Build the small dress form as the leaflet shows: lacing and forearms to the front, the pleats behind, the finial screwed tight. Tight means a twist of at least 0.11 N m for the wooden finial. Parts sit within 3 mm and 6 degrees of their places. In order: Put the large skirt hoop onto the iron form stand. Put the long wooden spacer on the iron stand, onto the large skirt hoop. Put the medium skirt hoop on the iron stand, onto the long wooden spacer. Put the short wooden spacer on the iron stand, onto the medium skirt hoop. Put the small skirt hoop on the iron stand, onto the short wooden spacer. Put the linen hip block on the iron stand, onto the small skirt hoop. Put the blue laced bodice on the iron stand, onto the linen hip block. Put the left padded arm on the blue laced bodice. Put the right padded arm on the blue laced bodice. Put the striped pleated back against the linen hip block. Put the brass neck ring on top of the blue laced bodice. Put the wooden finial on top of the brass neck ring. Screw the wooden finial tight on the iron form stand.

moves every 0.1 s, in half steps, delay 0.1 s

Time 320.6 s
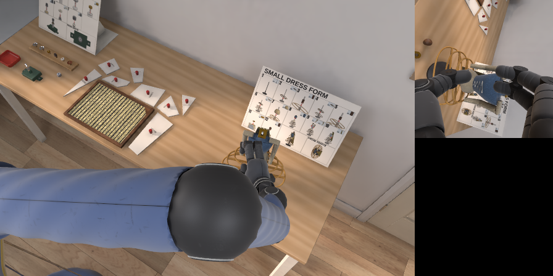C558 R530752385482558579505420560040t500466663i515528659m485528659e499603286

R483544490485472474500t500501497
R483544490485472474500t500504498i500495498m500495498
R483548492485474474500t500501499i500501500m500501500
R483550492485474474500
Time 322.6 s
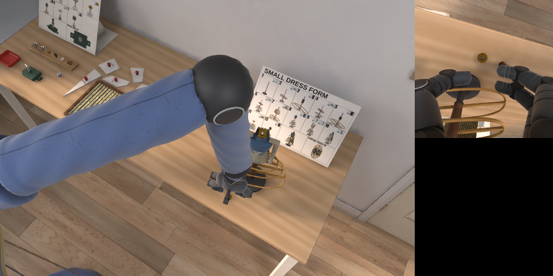C558 R521810383500598518405495532040t500468658i515530660m485531660e502617346

R497526506480468495500
R498518504482470498500
R498512502484474500500
R500506502488480500500
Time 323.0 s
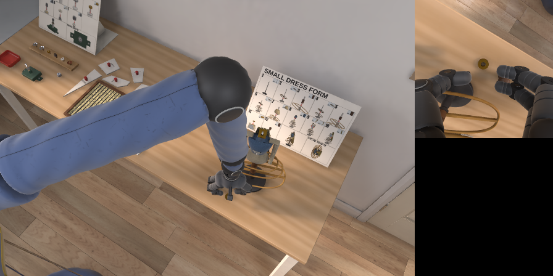C558 R521816384500600505401500510040t500468658i515530660m485531660e502623351

R498506500492484501500
R498502500
hold
hold
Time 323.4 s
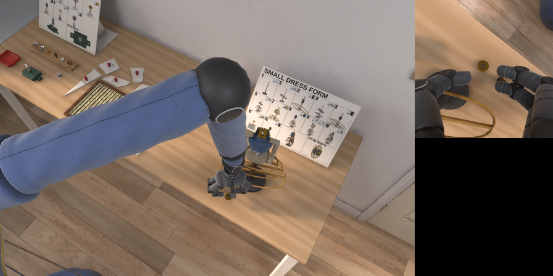C558 R521817384499600500400499501040t500468658i515530660m485531660e502625353

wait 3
R501498496
R501498494
hold
hold
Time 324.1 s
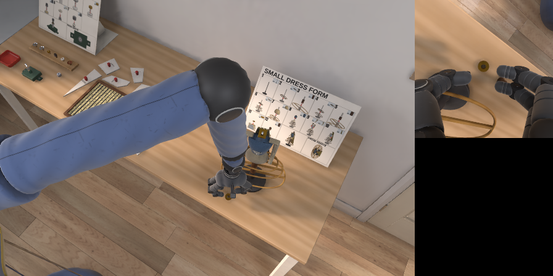C558 R521818384500600500400500501040t500468658i515530660m485531660e502625353

hold
R500510500
R502524502
R502536502
R500538502
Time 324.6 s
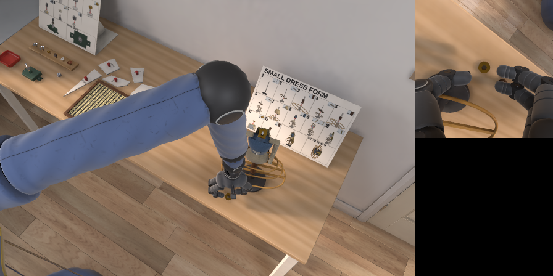C558 R521821384499600500400499501040t500468658i515530660m485531660e503628353

R500534500500500498500
R496530498
R498524498
R498520498
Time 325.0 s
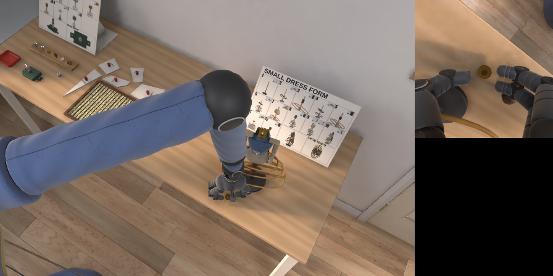C558 R521829385500600500400500501040t500468658i515530660m485531660e504635355

R498516498
R498512498
R500504498
hold
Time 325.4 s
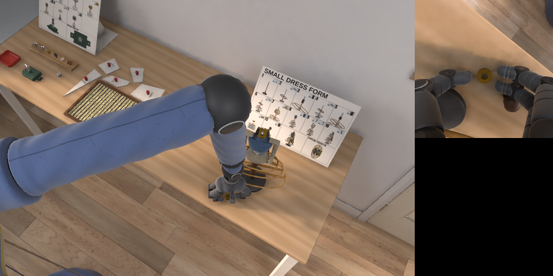C558 R521832385500600500400500501040t500468658i515530660m485530660e504639355

hold
Rt500505500i500496500m500496500
Ri500495500
Rt500505500m500495500
Rt500503500i500495500m500496500
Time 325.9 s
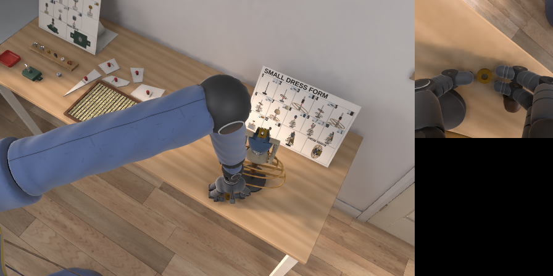C558 R521832385500600500400500501033t500472658i515527660m485527659e504640355

Ri500496501m500496501
Rt500502501i500496501m500496501
Rt500503500i500495500m500496500
Rt500504500i500495500m500495500
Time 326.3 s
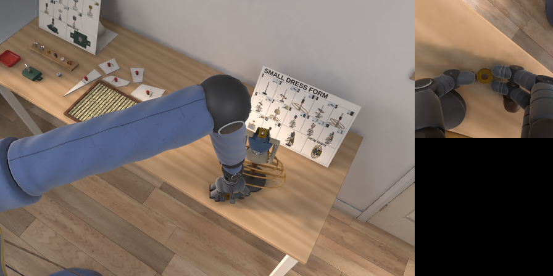C558 R521832385500600500400500501026t500474659i515522660m485523660e504640355

Rt500504500i500495500m500495500
Rt500504500i500495500m500495500
R498500498t500503500i500495500m500495500
Rt500499500i500501500m500499500
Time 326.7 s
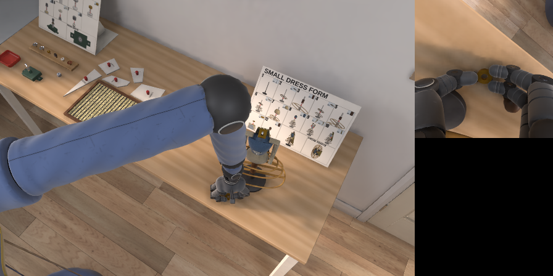C558 R521832385500600500400500501017t500478659i515517660m485518660e504640355

Rt500501499i500499499
R500502498t500503498i500498498m500498498
Rm500498499
Ri500496499m500497499
Rt500503499
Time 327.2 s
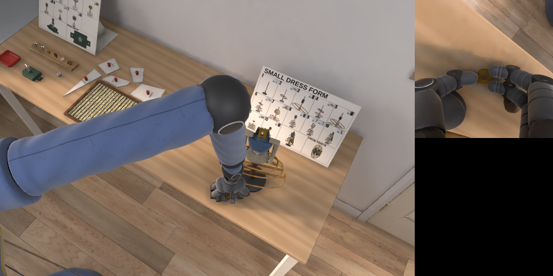C558 R521832385500600500400500501016t500478658i515517660m485517660e504640355

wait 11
R500496498t500504499m500496499
hold
R498494498i500496498
R498490498
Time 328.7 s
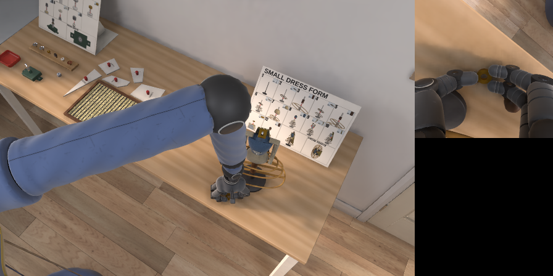C558 R522832385500600500400500501016t500479658i515517660m485517660e504640355

R498486498t500504498m500496498
R498484498
R498482500
R498482500
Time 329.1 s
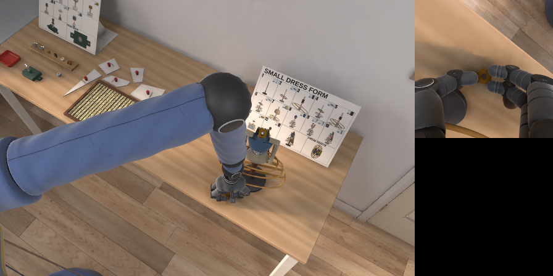C558 R521830385500600500400500501016t500479658i515516660m485517660e504638355

R498480498
R498482498
hold
R498494498
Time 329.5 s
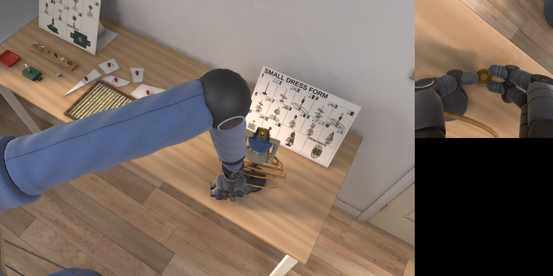C558 R521827385500600500400500501016t500479658i515516660m485517660e504635355

hold
R500496498
R500492498
R498476498
R498458498500502500500
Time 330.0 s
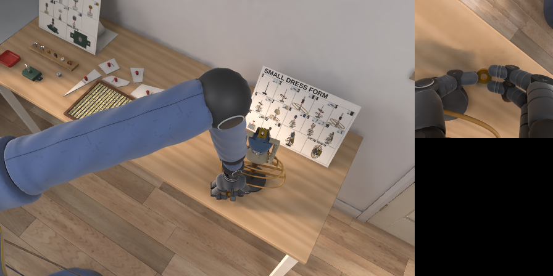C558 R521826385500600500400500501016t500479658i515516660m485517660e504634354

R499444494500510498500
R500436488500520498500
R503420478501526496500
R506404472499528496500
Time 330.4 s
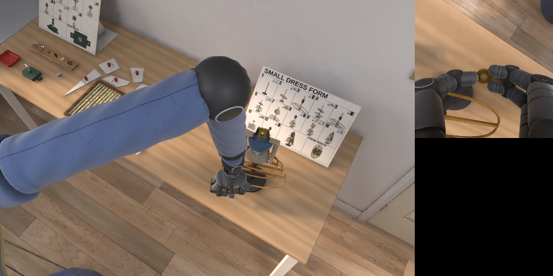C558 R522815383502600500401502511016t500479658i515516660m485517660e502624353

R508394473498524498500
R509390479498520500500
R512390487498516502500
R512388498498514504500
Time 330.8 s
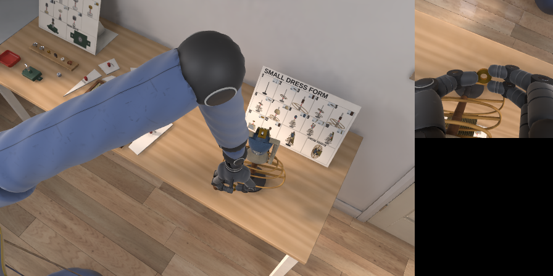C558 R523793378504600499404504527016t500479658i515516660m485517660e497605347

R513388506499514504500
R512388514500514502500
R515392522500514502500
R516392528500514502500
